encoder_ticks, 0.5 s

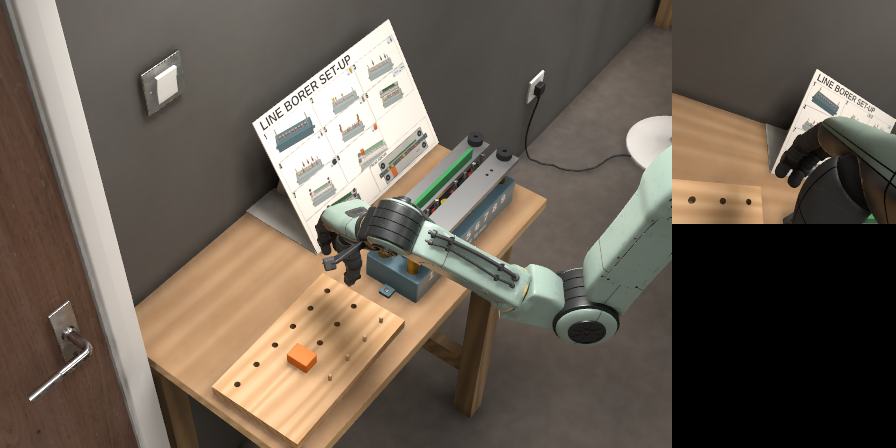R joints -24 10 113 -36 -98 48, 586 101 183, 8 -4 -100, 79 -61 9, 54, tips 19 20 148, 31 92 150, 8 93 150, -14 49 79. Torso joints 721. Base. Camera 71 1035 1426, 33 -59 -73, -87 -49 0
1774,2166,3339,1639,932,2597,54,19,20,148,31,92,150,8,93,150,-14,49,79,721,0,0,2048

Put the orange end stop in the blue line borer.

1735,2142,3336,1721,1062,2463,54,19,19,148,31,93,150,8,93,149,-14,48,79,721,0,0,2048
